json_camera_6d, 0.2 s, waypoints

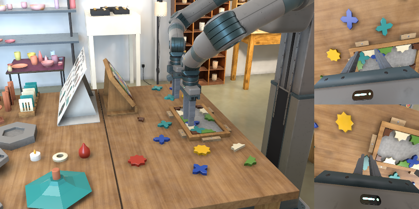R 94 -48 1667, -1 92 39, 30 37 -88, 19. L 135 66 1419, 0 92 39, -22 -38 90, 61. Base. Camera 683, 1 -92 -40
{"right": {"position": [0.094, -0.048, 1.667], "rotation": [0.952, -0.110, 0.284, 0.305, 0.375, -0.876], "gripper": 0.019}, "left": {"position": [0.135, 0.066, 1.419], "rotation": [-0.976, 0.083, -0.203, -0.219, -0.383, 0.897], "gripper": 0.061}, "base": [0.000, 0.000, 0.000]}

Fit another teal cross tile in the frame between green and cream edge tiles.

{"right": {"position": [0.131, -0.022, 1.598], "rotation": [0.965, -0.095, 0.245, 0.263, 0.379, -0.887], "gripper": 0.000}, "left": {"position": [0.078, 0.094, 1.351], "rotation": [-0.979, 0.078, -0.187, -0.202, -0.384, 0.901], "gripper": 0.061}, "base": [0.000, 0.000, 0.000]}
